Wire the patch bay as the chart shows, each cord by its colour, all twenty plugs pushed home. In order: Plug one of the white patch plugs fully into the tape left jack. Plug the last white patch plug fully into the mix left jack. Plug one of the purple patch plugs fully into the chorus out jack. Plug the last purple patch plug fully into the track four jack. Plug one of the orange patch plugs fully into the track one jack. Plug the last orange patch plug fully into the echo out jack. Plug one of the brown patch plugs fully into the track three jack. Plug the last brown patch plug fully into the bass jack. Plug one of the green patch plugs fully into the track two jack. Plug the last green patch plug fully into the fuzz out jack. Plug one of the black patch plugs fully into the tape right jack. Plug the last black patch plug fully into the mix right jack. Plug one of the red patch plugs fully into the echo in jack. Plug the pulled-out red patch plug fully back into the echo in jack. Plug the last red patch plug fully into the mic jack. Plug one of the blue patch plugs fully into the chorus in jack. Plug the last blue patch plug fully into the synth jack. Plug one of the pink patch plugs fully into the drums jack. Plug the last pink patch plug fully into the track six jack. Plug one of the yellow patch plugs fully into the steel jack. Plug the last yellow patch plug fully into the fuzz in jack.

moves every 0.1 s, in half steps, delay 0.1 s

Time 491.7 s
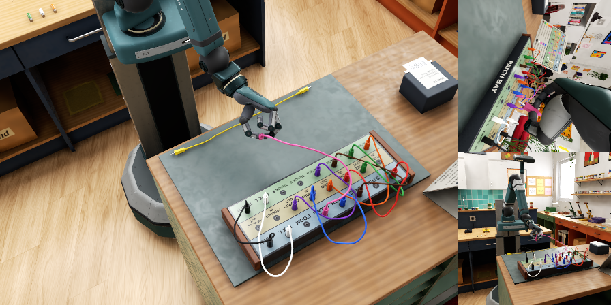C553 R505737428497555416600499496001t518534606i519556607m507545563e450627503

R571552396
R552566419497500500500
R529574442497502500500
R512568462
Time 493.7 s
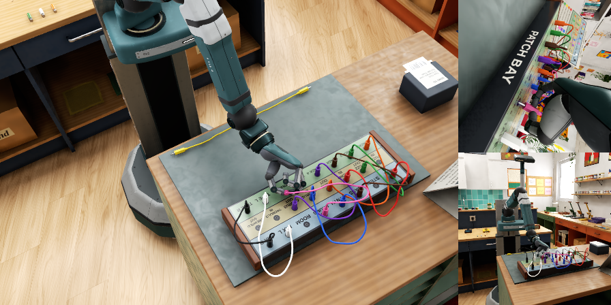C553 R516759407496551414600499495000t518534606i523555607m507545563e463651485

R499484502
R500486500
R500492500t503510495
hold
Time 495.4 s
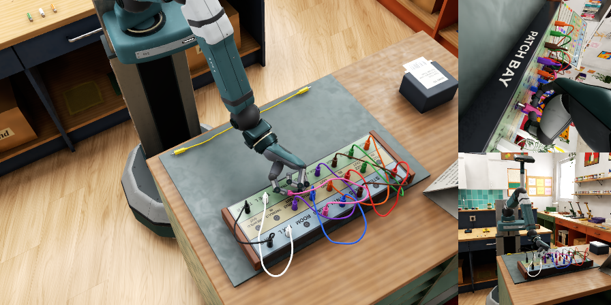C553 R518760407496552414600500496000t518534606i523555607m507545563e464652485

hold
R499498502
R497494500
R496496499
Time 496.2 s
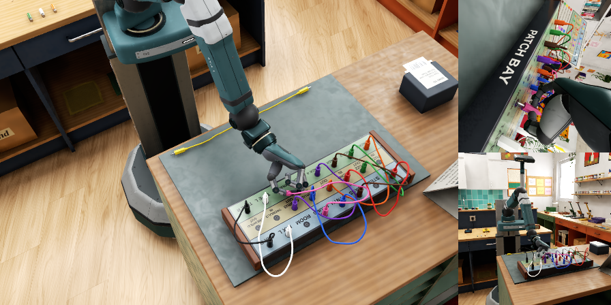C553 R517759406496551414600500495001t520534606i519555607m507545563e464652485

R499508502i502492496
hold
hold
hold
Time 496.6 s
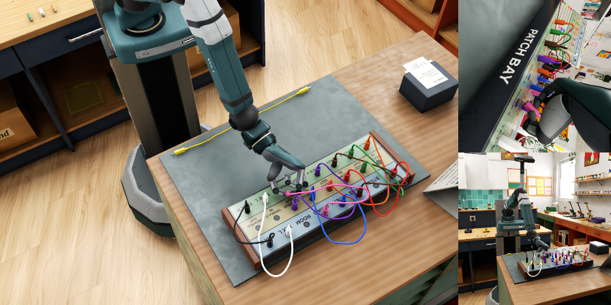C553 R517759406496551414600499495001t520534606i520555607m507545563e464652484

Rt502510495i501491494
R499504502
R498498503
R498492503
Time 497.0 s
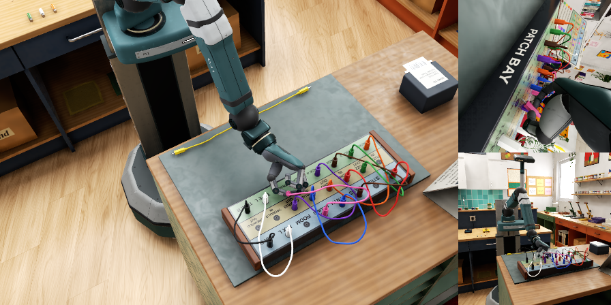C553 R517759406496552414600500495001t521534606i521555607m507545563e463652485

R499488502
R500488500500500500500
hold
hold
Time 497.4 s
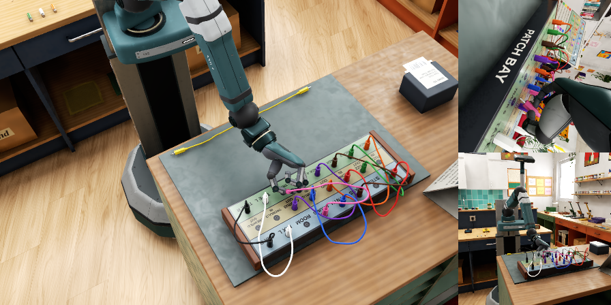C553 R517757407496552414600500495001t522534606i521555607m507545563e463650486

hold
R487500498500502500500
R475502497500504500500
R482504497
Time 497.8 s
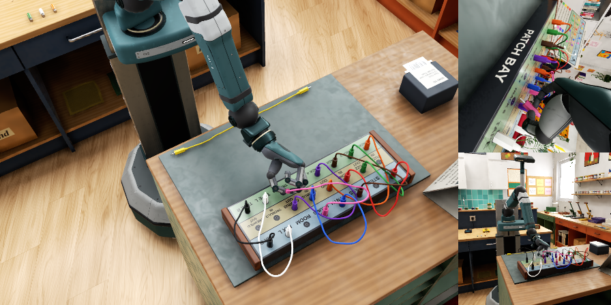C553 R515757406495552415600500494001t522534606i521555607m507545563e462650485

R494506498
R500508500
R499508502t500510495i500491495
R499506502
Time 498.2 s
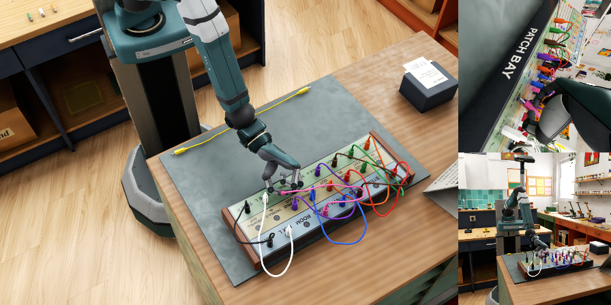C553 R514758406494552415600500493001t521534606i521555607m507545563e462651484

R499506502
hold
hold
hold
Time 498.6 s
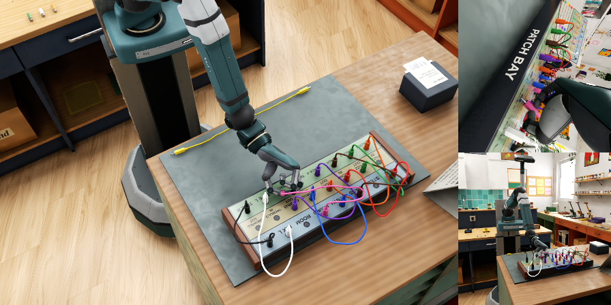C553 R514759407494552415600500493001t521534606i520555607m507545563e462651484

R500502503504502501500
R501502506510502500500
R500502507513504499500
R500502510513504499500
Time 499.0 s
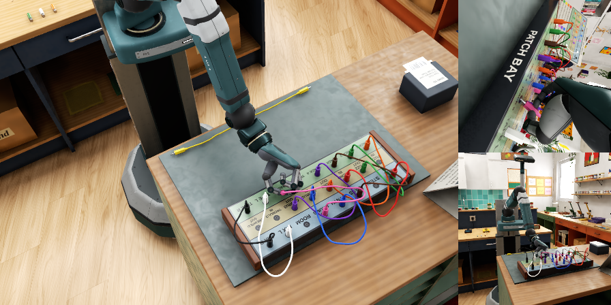C553 R514759407493556418600500492001t520534606i520555607m507545563e462650485

R501504513513504499500
R500504514514504500500
R498508516516504499500
R500508514513504499500
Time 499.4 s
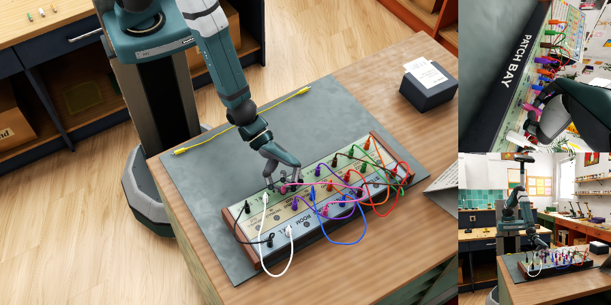C553 R514760410492564424599500489001t520534606i520556608m507545563e461648486

R501510513508502499500
R501512508
R499512504t499511495i501489494
R498508499502500501500
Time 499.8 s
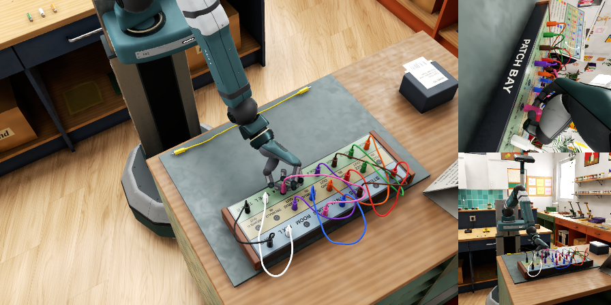C553 R514761411491567426599500488001t520534606i519556608m507545563e462648487

hold
R498504499
R498504499
hold
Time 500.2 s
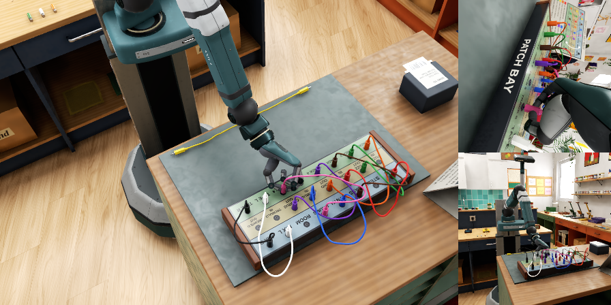C553 R514761411491567426599500488001t518535606i519556608m507545563e462648487

hold
R498500499t500507497i501493496m500500502
R498496499t500501499i500501498m500499507
R498494499t499497502i499506500m500499508
R500490500t499496502i499507500
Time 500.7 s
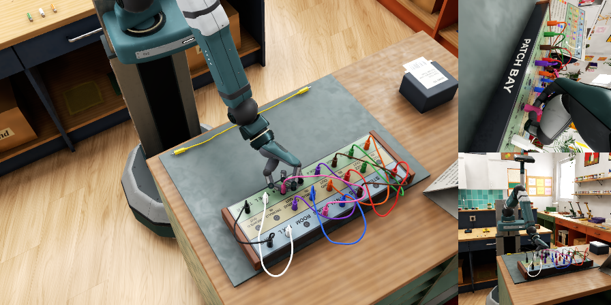C553 R514761411491567426599500488002t518534606i518559608m507543568e461647487

R500482500t499496501m499500504
R501476498t500498499m499500504
R501478498t500500499i500500499m499501505
R500484500i500499500m500501505
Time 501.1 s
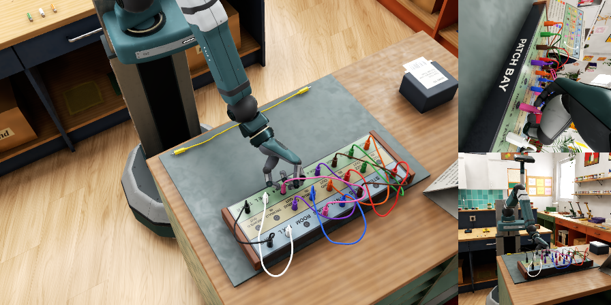C553 R514757411491567426599500488008t517530607i518564608m506543573e460645488

Rm500501504
R500498500
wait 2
Rt500505500i501495500m500500498
hold
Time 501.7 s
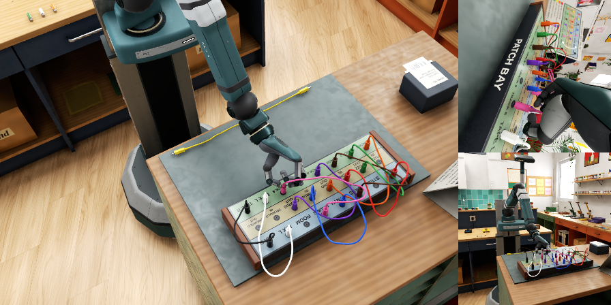C553 R514756411491567426599500488007t517531607i518563608m506544577e460644489

Ri500495500m500500498
Ri500495500
Ri500495500
Rt500496500i501495500
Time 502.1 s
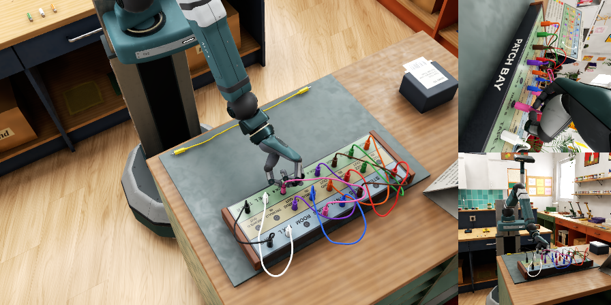C553 R514756411491567426599500488000t517536607i518557608m506544574e460644489

Rt500496500i501495499
Rt501503498i501496497
Rt501514493i502489492m500500498
Rt503521488i504483487m500500497
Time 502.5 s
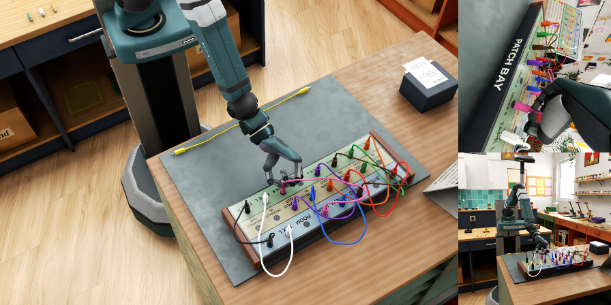C553 R514756411491567426599500488000t518535606i519552607m506544574e460644489

R500500500t503522486i504481485m500500497
Ri504480484m500500497
Rt503522486m500500497
Rt503519489i504483488m500500497
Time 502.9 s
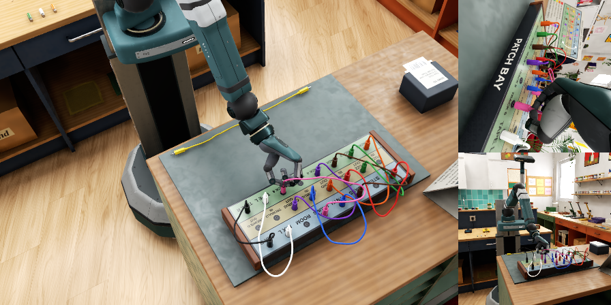C553 R514755411491567426599500488000t518538605i519552607m506544570e460644489

R499504502t502515492i503485491m500500497
R499506502t502516491i503484490m500500497
R499508502t503518489i504482487m500500497
R500510500t503521487i504480485m500500497
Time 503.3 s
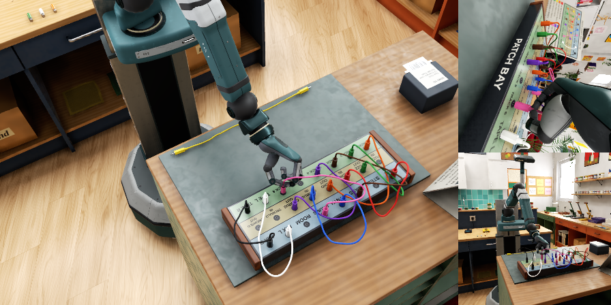C553 R514756411491567426599500488000t517538606i519552608m506544566e460644489

Rt504522485i505479483m500500497
Rm500501498
Rt504522485
Rm500501499
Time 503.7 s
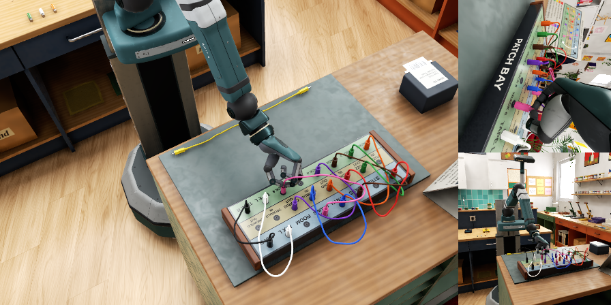C553 R514756411491567426599500488000t517538606i519552608m506545563e460644488

hold
R499508502
R498512503
R498514503
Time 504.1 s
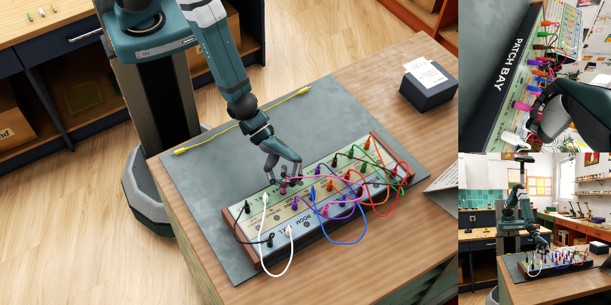C553 R514756411491567426599500488000t517538605i519552608m506545563e460644488

R498518503
R497522500
R497522500
R497518498
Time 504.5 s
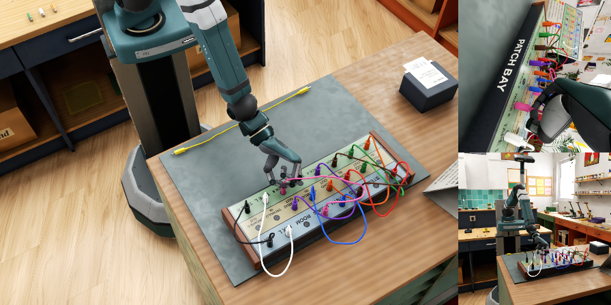C553 R514757411491567426599500488000t517538605i519552607m506545563e461645488

R497520500
R497522500
hold
R496516502
R498504503
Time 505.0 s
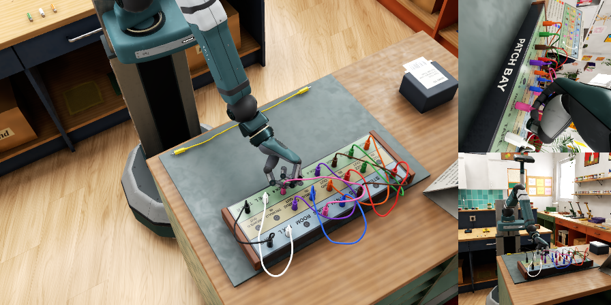C553 R514758411491567426599499488000t516539605i519552607m506545563e461646488

R498498503
hold
R499500502
hold
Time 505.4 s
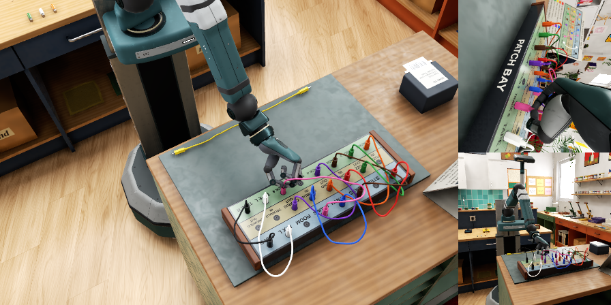C553 R514757411491567426599500488000t517539605i519552608m506545563e460645488

hold
Rt504519488i504482486m500500501
Rt503508496i502494494m500498504
Rt501495501i499509499m500499506
Rt501490501i498514500m500501508
Rt499488502i495514500m500500508
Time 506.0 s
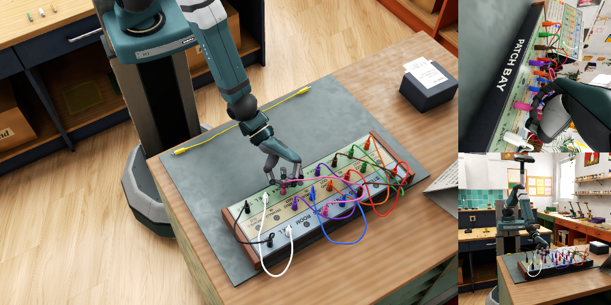C553 R514757412491567426599500488002t518535606i520559607m506544568e460645488

Rt499490502i497509501m500500508
Rt500496500i499502500m500500507
hold
hold
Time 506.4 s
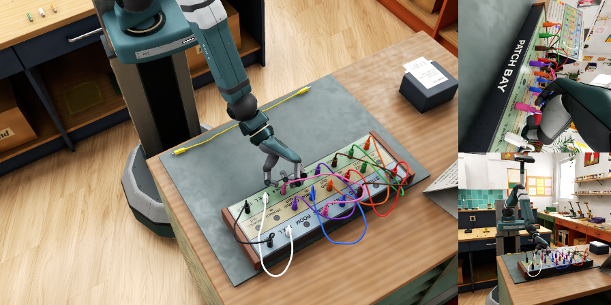C553 R514757412491567426599500488014t518527606i517567608m506544577e460645488

Rm499500502
R500498500m499500501
R500494503
R501488508
R503476517500498500500m500499500
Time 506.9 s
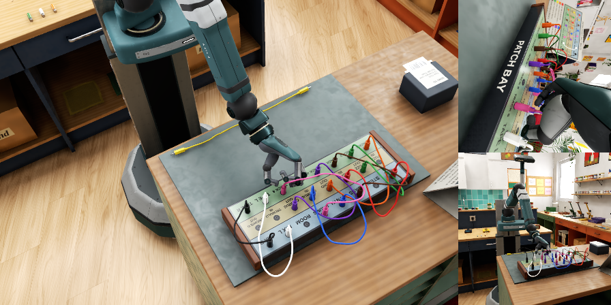C553 R515755413491567426599500488014t518527606i517567608m506543578e460644489

R503460524500496500500m500499499
R501440530500496500500m501500497
R492438536500496503500
R475452546
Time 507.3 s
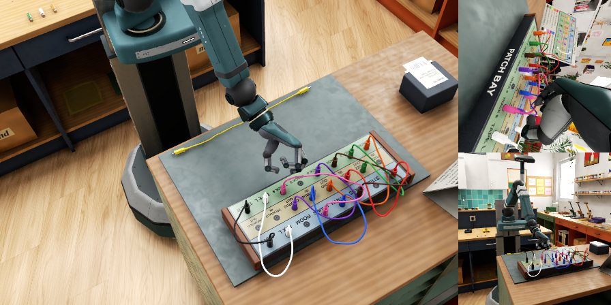C553 R514745419493567426600501491013t518527606i517567608m506543575e456635496

R455462561501496506500
R439462577501494508500
R427460583502490521500
R419466580505482538500
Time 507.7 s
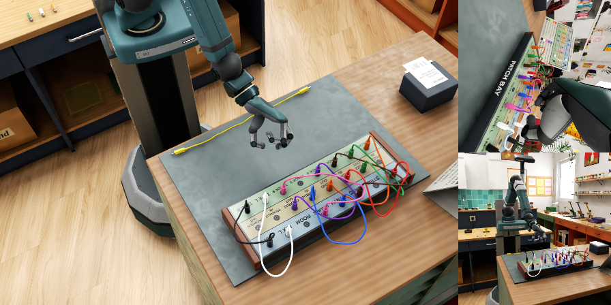C553 R503737434491567426600508496014t518527606i517567608m507543575e447623508

R420478568509472553500
R424492552515464562500
R431500539518460564500
R434502531521456561500
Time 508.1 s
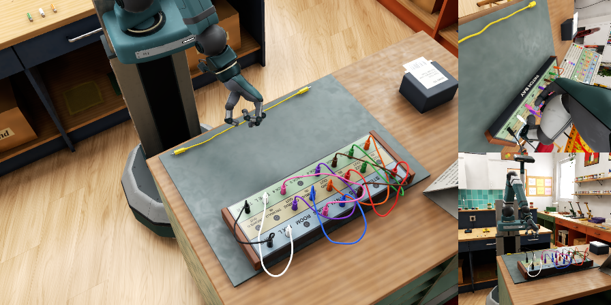C553 R485734447481567428582550526014t518527606i517567608m507543575e437616519

R436502528526452557500
R435504525530450555500
R436504521533448550500
R436504521539448545500
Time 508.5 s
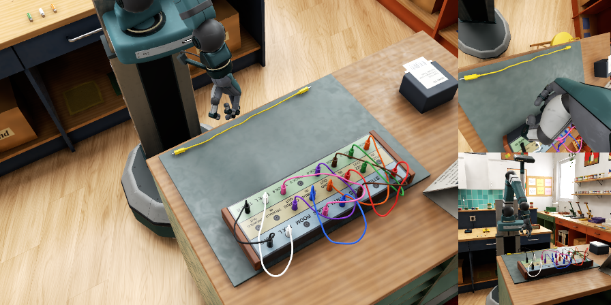C553 R474735453480573434549566558014t518527606i517567608m507543575e435616519

R435506520544448538500
R433512521550448533500
R436518521555450526500
R439524521558452519500
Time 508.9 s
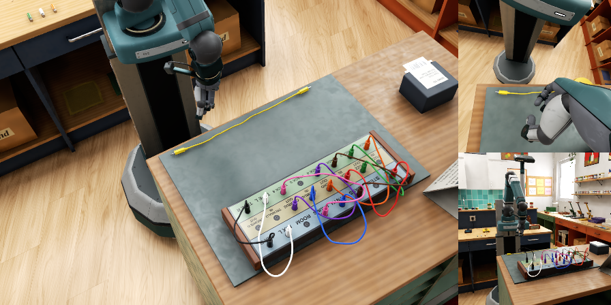C553 R459738459483589458501542591014t518527606i517567608m507543575e437619511

R442540520561454511500
R446566518563460505500
R464586513552470500500
R484598506533482499500
